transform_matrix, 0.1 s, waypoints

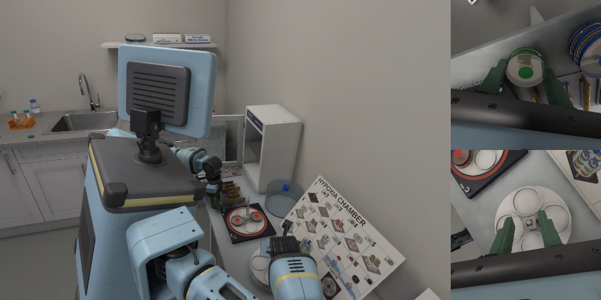R 394 -238 115, 36 45 -81, 76 -65 -2, 37. L 403 186 32, 6 -7 -100, 76 65 0, 58. Base. Camera -72 -628 850, 47 74 -49, 85 -53 2
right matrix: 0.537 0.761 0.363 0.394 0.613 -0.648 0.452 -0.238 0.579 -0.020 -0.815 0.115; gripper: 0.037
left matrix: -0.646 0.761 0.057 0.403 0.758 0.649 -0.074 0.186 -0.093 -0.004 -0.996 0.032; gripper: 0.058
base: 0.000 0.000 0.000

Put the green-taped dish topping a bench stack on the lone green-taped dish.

right matrix: 0.537 0.761 0.364 0.394 0.613 -0.648 0.452 -0.238 0.579 -0.020 -0.815 0.115
left matrix: -0.645 0.761 0.062 0.403 0.758 0.648 -0.075 0.186 -0.097 -0.002 -0.995 0.032; gripper: 0.077
base: 0.000 -0.001 0.000
